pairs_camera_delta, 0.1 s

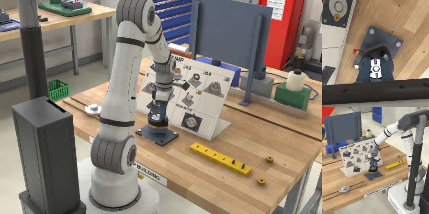R 8 33 1485, -3 88 47, -17 46 -87, 19. Base. Camera 1675, 3 -88 -47

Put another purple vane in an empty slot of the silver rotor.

position x=+8 y=-27 z=-20 rotation rx=+0.0 ry=-1.1 rz=-0.6 | base forward=+0 left=+0 turn_left=+0.0
